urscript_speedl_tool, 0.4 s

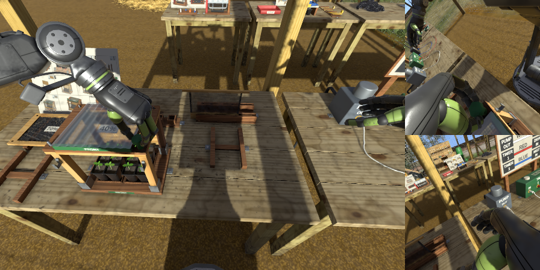R 376 293 339, -55 58 60, 73 0 68, 79, tips 15 0 124, 21 94 125, 4 94 125, -12 93 122, -28 95 107. L -156 336 297, -3 100 3, -96 -4 29, 20, tips 15 -27 124, 23 -64 125, 6 -62 124, -10 -42 56, -22 -41 51. Base. Head 2 48. Camera 609, 0 74 67, 100 0 0

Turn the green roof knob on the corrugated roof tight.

speedl(in_tool([0.000, 0.002, 0.001, 0.00, 0.00, 0.00]), a=5) # right
rq_move(46) # right
set_thumb([0.000, 0.000, 0.000]) # right
set_index([0.000, 0.000, 0.000]) # right
set_middle([0.000, 0.000, 0.000]) # right
set_ring([0.000, 0.000, 0.000]) # right
set_little([0.000, 0.000, 0.000]) # right
speedl(in_tool([0.000, -0.005, -0.002, 0.00, 0.01, 1.92]), a=5) # left
rq_move(240) # left
set_thumb([0.000, 0.000, 0.000]) # left
set_index([0.000, 0.000, 0.000]) # left
set_middle([0.000, -0.005, 0.000]) # left
set_ring([0.000, 0.000, 0.000]) # left
set_little([0.000, 0.000, 0.000]) # left
set_base([0.000, 0.000, 0.000])
set_head([0.00, 0.00])
